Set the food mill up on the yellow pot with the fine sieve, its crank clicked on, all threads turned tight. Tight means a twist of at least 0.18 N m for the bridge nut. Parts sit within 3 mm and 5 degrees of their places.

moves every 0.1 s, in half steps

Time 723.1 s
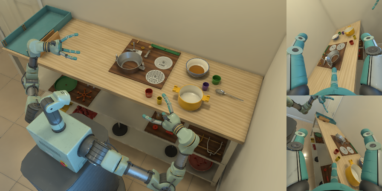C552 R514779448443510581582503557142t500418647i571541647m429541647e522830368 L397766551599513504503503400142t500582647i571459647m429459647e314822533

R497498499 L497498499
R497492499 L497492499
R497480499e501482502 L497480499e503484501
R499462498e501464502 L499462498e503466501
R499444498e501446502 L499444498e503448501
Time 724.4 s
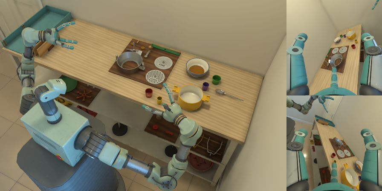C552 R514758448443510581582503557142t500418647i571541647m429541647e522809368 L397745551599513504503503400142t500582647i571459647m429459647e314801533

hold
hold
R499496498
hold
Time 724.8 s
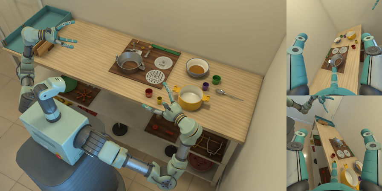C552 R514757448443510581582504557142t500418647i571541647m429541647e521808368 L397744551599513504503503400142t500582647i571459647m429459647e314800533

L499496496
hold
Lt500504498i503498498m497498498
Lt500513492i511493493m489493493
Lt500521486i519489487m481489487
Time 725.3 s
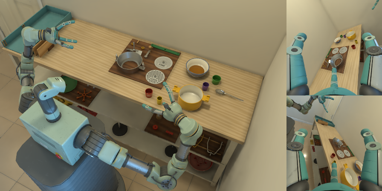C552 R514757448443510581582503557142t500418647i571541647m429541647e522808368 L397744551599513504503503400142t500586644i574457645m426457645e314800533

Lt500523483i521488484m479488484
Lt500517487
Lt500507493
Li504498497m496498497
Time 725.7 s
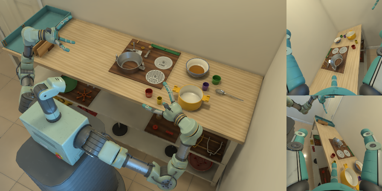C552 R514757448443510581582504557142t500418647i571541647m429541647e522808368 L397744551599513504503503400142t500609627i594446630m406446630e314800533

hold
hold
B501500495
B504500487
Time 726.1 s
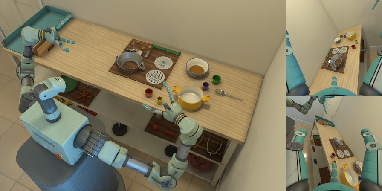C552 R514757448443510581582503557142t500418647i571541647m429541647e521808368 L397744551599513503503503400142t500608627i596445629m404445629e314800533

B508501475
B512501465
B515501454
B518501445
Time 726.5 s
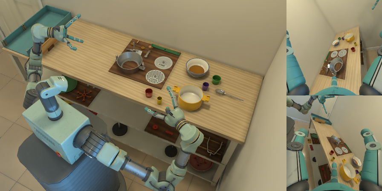C552 R519757440450510586587503549142t500418647i571541647m429541647e519807360 L411744554599513494494503400142t500608627i596445629m404445629e328800543

B520501437
B522501430
B524501423
B526501418
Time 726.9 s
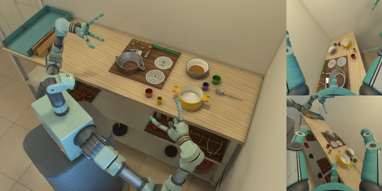C552 R526757423468510594595503532142t500418647i571541647m429541647e510807344 L442744554596513476475503403142t500608627i596445629m404445629e358800560

B527501415
B527501414
B527501414
B527501415
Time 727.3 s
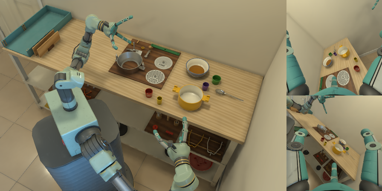C552 R530757400491510599600504508142t500418647i571541647m429541647e496808326 L480744547588513453453503412142t500608627i596445629m404445629e399800573

B527501417
B525501421
B523501427
B521501434
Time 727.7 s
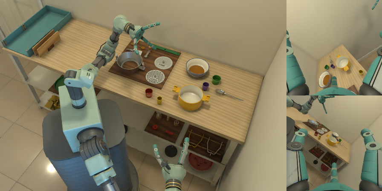C552 R528757378513510599599504486142t500418647i571541647m429541647e479808314 L512744533575513435434503425142t500608627i596445629m404445629e439800576

B519501441
B516501450
B512501460
B509500471
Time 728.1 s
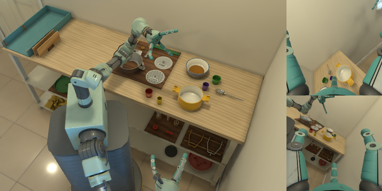C552 R525757363528510596596504472142t500418647i571541647m429541647e467808308 L532744519565513425424503435142t500608627i596445629m404445629e466800573

B506500482
hold
R496498501
hold
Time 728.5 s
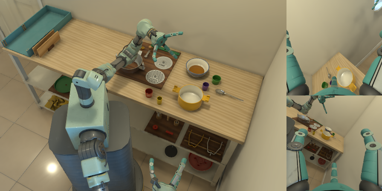C552 R523757360531510595595504469142t500418647i571541647m429541647e464808306 L535744516562513423422503438142t500608627i596445629m404445629e471800571

hold
hold
hold
hold
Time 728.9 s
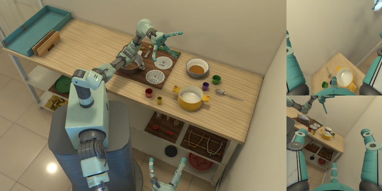C552 R523757360531510595595504469142t500418647i571541647m429541647e464808307 L535744516562513423422503437142t500608627i596445629m404445629e471800571

hold
hold
L496492506508496503500
L497486510518492508500
L496476517534484517500
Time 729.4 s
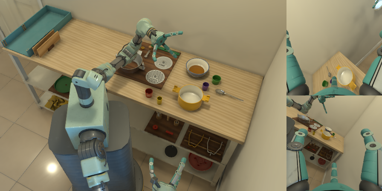C552 R523757361531510595595504469142t500418647i571541647m429541647e464808307 L535743516563516424423504436142t500608627i596445629m404445629e471797572

L494470524547476523500
L490472536559464527500
L487482550566454526500
L481504569569440525500
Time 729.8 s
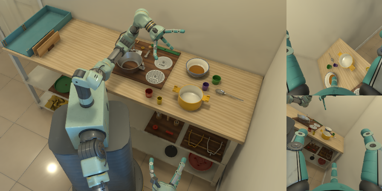C552 R523757361531510595595503469142t500418647i571541647m429541647e464808307 L535741521570544444432514428142t500608627i596445629m404445629e468775578

L474524589567430519500
R498498501 L464544612554426513500
L453560629539426507500
L441570638520432503500
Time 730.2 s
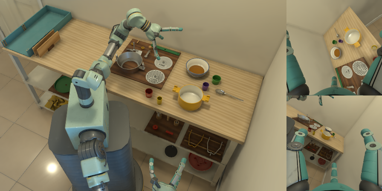C552 R523757360531510595595504469142t500418647i571541647m429541647e464808307 L531747538578562490461535415142t500608627i596445629m404445629e458763581

L433578639508438499500
L423582634499442498500
L416582628495446498500
L409582620492448497500
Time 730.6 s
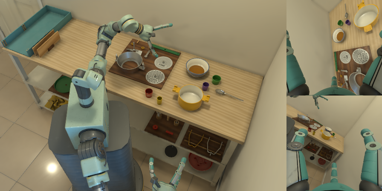C552 R523757361531510595595503469142t500418647i571541647m429541647e464808307 L520760560577561517491537408142t500608627i596445629m404445629e433767586

L402584614490452497500
L397588606489452498500
L392594599485454499500
L392602588481454501500e358508454
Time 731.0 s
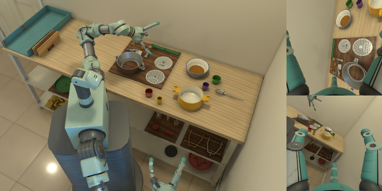C552 R523757361531510595595503469142t500418647i571541647m429541647e464808307 L505773578571562533516532407142t500608627i596445629m404445629e403765582

L393610579478456504500e379514452
L398620569473460513500e403518458
L403628561467462519500e429516465
L412634551456466532500
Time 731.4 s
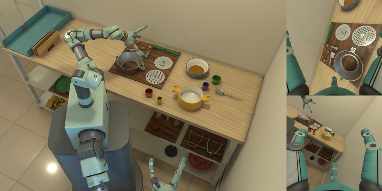C552 R523757360531510595595503469142t500418647i571541647m429541647e464807307 L489792590560570539536520409142t500608627i596445629m404445629e386768575

L420636543450468543500
L431622537443470554500
L441604531442472561500e563468530
L454578524446476561500e583470537
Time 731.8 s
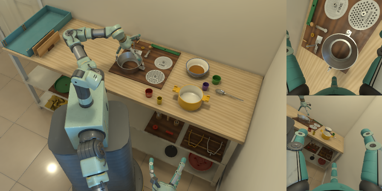C552 R523757361531510595595503469142t500418647i571541647m429541647e464808307 L476813596534591524548505412142t500608627i596445629m404445629e387765575

L462556519451480557500e589476537
L473538513463484548500e578484530
L479526508473488536500
L486514503485494523500
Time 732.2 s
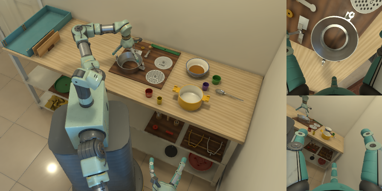C552 R524757361531510595595504469142t500418647i571541647m429541647e464808307 L471821598505600503556500417142t500608627i596445629m404445629e399762580

L492506501
hold
hold
hold
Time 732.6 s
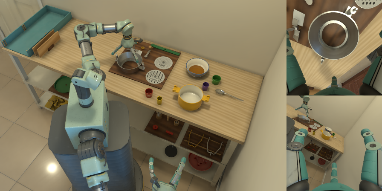C552 R523757361531510595595503469142t500418647i571541647m429541647e464808307 L470823599500600500557500418142t500608627i596445629m404445629e402762581

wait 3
L497496499
hold
hold
L498512501
L499530503
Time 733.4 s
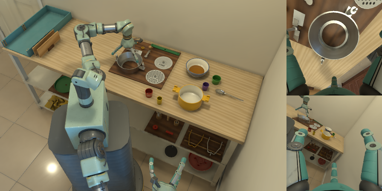C552 R523757361531510595595503469142t500418647i571541647m429541647e464808307 L470823599500600500557501418142t500608627i596445629m404445629e402761581

L501554504
L501568504
L501568502
L500558500
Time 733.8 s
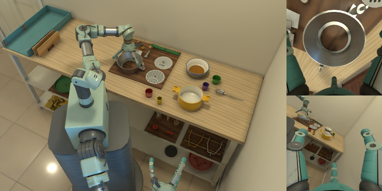C552 R523757361531510595595504469142t500418647i571541647m429541647e464808307 L470833599500600500557500418142t500608627i596445629m404445629e403763582

L498546501
L497536499
L497524499
hold
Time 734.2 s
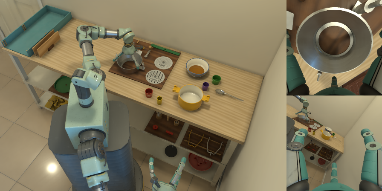C552 R523757361531510595595503469142t500418647i571541647m429541647e464808307 L470839599500600500557500418142t500608627i596445629m404445629e404764582

hold
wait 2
Lt500494505i495503503m505503503
hold
hold
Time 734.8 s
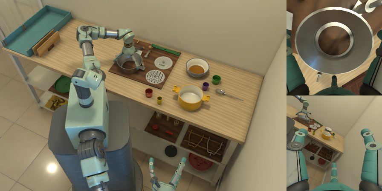C552 R523757361531510595595503469142t500418647i571541647m429541647e464808307 L470840599500600500557500418142t500604631i592447632m408447632e404764582

Lt500495504i496502502m504502502
Lt500496504i495503503m505503503
Lt500496503i495503503m505503503
Lt500496504i495503504m505503504
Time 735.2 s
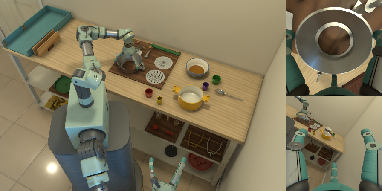C552 R523757361531510595595503469142t500418647i571541647m429541647e464808307 L470840599500600500557500418142t500600635i587450634m414450635e404764582

Lt500501499i499500500m504503504
Lt500499500i499501501m501500500
Lt500492504i489506507m509505506
Lt500483508i478513511m520511509
Lt500478510i471517513m528516512
L498492501
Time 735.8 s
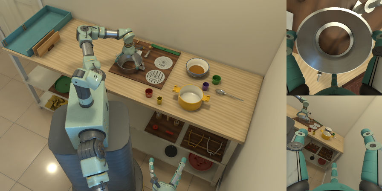C552 R523757361531510595595503469142t500418647i571541647m429541647e464808307 L470839599500600501557501418142t500598636i585451636m417452637e404764582

L498480501e496506500
L499462498
L504442494
L519426482
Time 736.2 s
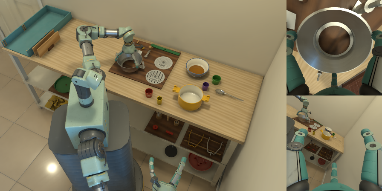C552 R523757361531510595595503469142t500418647i571541647m429541647e464807307 L471835599500600500557500418142t500597636i584451636m417452637e403765582

L541412463
L568410442
L589416425500498500500
L600428415
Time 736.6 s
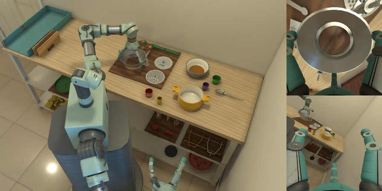C552 R523757361531510595595503469142t500418647i571541647m429541647e464807307 L479823592500600501557501418142t500597636i584451636m417452637e409764584

L606436408
L610444407i473517512m525515511
L611450404
L613454403499498498500
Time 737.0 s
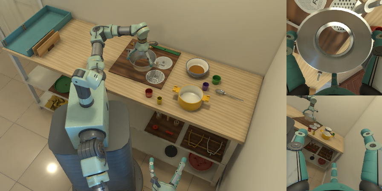C552 R523757361531510595595503469142t500418647i571541647m429541647e464807307 L496814578499600501557501418142t500598636i584451636m417452637e428769586

L613458403
Re502498499 L615460403e652514476
Re502498499 L615464403e646490468
Re502498499 L614466401500498500500e639468460
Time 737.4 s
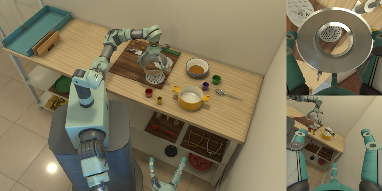C552 R524757361531510595595504469142t500418647i571541647m429541647e464807306 L515808563500600500558500419142t500598636i584451636m417452637e452774583

L613466403t500479509i473518511m525514510e633458451
L615468403e630450442
L615470403
L615474403
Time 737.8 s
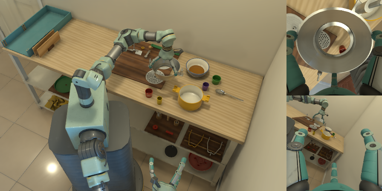C552 R523757361531510595595504469142t500418647i571541647m429541647e464808306 L533804548499600500559501419142t500598636i584451636m417452637e472767575

L615474403499498498500e622462415
L615478403
L615480403
L612484406
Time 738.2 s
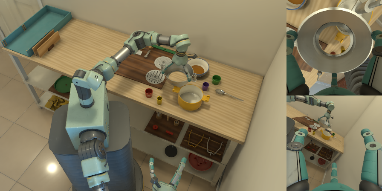C552 R524757360531510595595504469142t500418647i571541647m429541647e464808306 L552801533499600500560500420142t500598636i584451636m417452637e491761562

L607488410
L592494422
L571500439501498497500
L545502461
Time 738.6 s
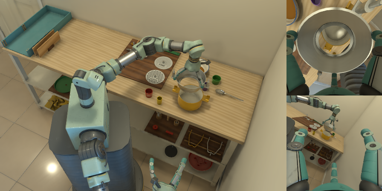C552 R524757360531510595595504469142t500418647i571541647m429541647e464808306 L568800519499600500560500420142t500598636i584451636m417452637e504759545

Lt500478509i474518511m524513510
L507498495
hold
hold
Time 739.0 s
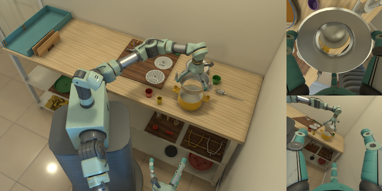C552 R523757360531510595595504469142t500418647i571541647m429541647e464808306 L571801517500600500560500420142t500597636i585451636m417452637e507759542

hold
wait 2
L494496502
Li473519512m523514510
hold
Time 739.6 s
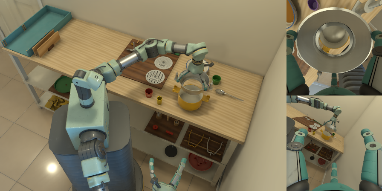C552 R523757360531510595595504469142t500418647i571541647m429541647e464808306 L571801517500600500560500420142t500597636i585451636m417452637e507759542

hold
hold
L496514501
L497534503501502502500
L495560504
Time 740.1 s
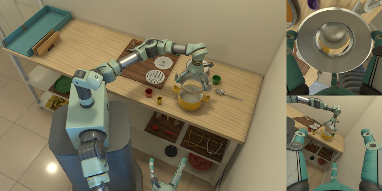C552 R523757360531510595595504469142t500418647i571541647m429541647e464808306 L571803517500600500560500420142t500597636i585451636m417452637e507760542

L498574505
L497574503499502503500t501478509m522514510
L497564503
L496550501
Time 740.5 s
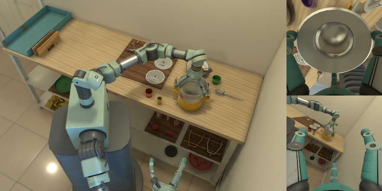C552 R524757360531510595595504469142t500418647i571541647m429541647e464808306 L571815517498600500559501420142t500597636i585451636m417452637e507767543

L496540501
L496534501
Re503496501 L496532501e503532497
L496532501
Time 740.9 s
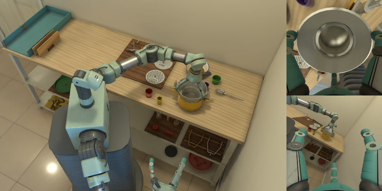C552 R523757360531510595595504469142t500418647i571541647m429541647e464808306 L571821517498600500559501420142t500597636i585451636m417452637e507772544

L496530501
L496520501
hold
hold
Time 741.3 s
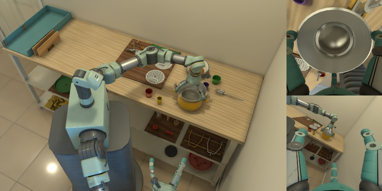C552 R523757360531510595595504469142t500418647i571541647m429541647e464808306 L571826517499600500559501420142t500597636i585451636m417452637e507775544

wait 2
L498500501t501489506i486510508m510507506
Lt500499500i500500501m500500501
Lt500501499i501499499m499499499
L496500501t500503497i503499498m498499498
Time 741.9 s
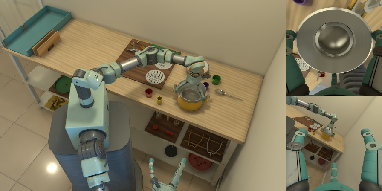C552 R523757360531510595595504469142t500418647i571541647m429541647e464808306 L571826517498600500559501420142t500599635i587450635m415451636e507775544

Lt500504497i503499498m497498498
Lt500509493i508496495m491495494
L497498503t500509493i508496495m491495494
Lt500506495i505497496
